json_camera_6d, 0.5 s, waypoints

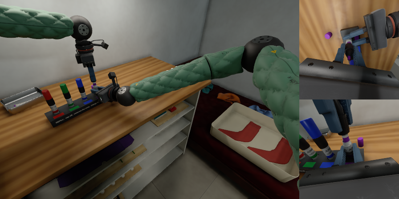R -272 -49 703, -84 -17 52, 52 -51 69, 20. L -268 -106 660, 0 81 59, 38 55 -75, 24. Base. Camera 437, 0 -80 -60
{"right": {"position": [-0.272, -0.049, 0.703], "rotation": [-0.147, -0.846, -0.512, 0.524, -0.506, 0.685], "gripper": 0.020}, "left": {"position": [-0.268, -0.106, 0.660], "rotation": [0.926, -0.224, 0.304, 0.378, 0.548, -0.746], "gripper": 0.024}, "base": [0.000, 0.000, 0.000]}

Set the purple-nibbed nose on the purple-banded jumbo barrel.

{"right": {"position": [-0.273, -0.049, 0.704], "rotation": [-0.147, -0.846, -0.512, 0.524, -0.505, 0.686], "gripper": 0.000}, "left": {"position": [-0.268, -0.088, 0.673], "rotation": [0.929, -0.216, 0.300, 0.370, 0.557, -0.743], "gripper": 0.000}, "base": [0.000, 0.000, 0.000]}
